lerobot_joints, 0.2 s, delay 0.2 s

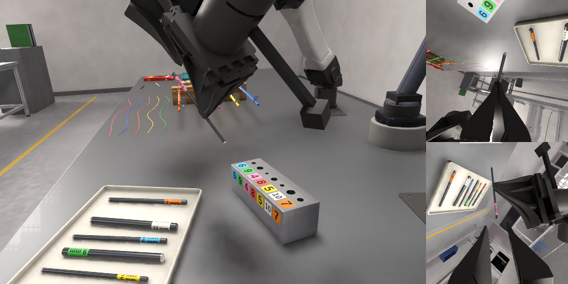R joints 40 37 56 39 48 17, 398 142 1007, 0 87 -49, -67 37 64, 28. L joints -1 -16 123 36 54 -27, 362 224 940, 50 -57 -65, 65 74 -15, 3. Camera 325 600 1039, 8 -93 -36, -100 -6 -5
{"right_j1.pos": 39.8, "right_j2.pos": 36.9, "right_j3.pos": 55.8, "right_j4.pos": 38.6, "right_j5.pos": 48.1, "right_j6.pos": 17.3, "right_grip.pos": 37, "left_j1.pos": -1.3, "left_j2.pos": -15.9, "left_j3.pos": 123.1, "left_j4.pos": 36.4, "left_j5.pos": 54.4, "left_j6.pos": -26.7, "left_grip.pos": 4}

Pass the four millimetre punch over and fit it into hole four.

{"right_j1.pos": 40.9, "right_j2.pos": 39.7, "right_j3.pos": 54.3, "right_j4.pos": 36.8, "right_j5.pos": 49.0, "right_j6.pos": 21.6, "right_grip.pos": 37, "left_j1.pos": -1.3, "left_j2.pos": -15.9, "left_j3.pos": 123.1, "left_j4.pos": 36.4, "left_j5.pos": 54.4, "left_j6.pos": -26.7, "left_grip.pos": 0}
